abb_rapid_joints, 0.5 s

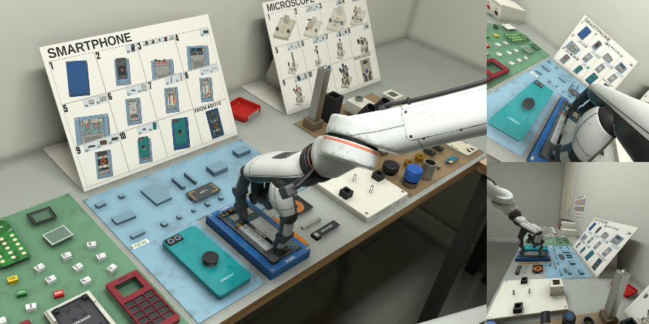R joints -55 -6 126 -49 40 52, 397 374 50, 0 -1 -100, 94 34 0, 49, tips 21 17 177, 22 114 178, 9 62 91, -14 59 81, -31 59 74. Torso joints 292. Base. Camera -299 764 740, 74 -36 -57, -36 -93 11
MoveAbsJ [-54.8,-5.6,126.0,-48.7,39.6,51.9], vmax, fine, tool0;
g_MoveTo 49.3;
Set_thumb [21.4,17.3,176.8];
Set_index [21.7,114.2,178.1];
Set_middle [8.8,61.6,90.9];
Set_ring [-14.3,58.5,80.9];
Set_little [-30.8,58.8,73.5];
Set_torso [292.2];
Set_base [0.0,0.0,0.0];

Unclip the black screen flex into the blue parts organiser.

MoveAbsJ [-54.9,-6.2,125.5,-47.9,40.6,50.4], vmax, fine, tool0;
g_MoveTo 35.2;
Set_thumb [22.2,30.0,175.8];
Set_index [22.9,101.5,177.0];
Set_middle [8.8,63.8,88.6];
Set_ring [-14.8,60.1,80.4];
Set_little [-30.2,58.7,73.3];
Set_base [-0.1,0.0,0.0];
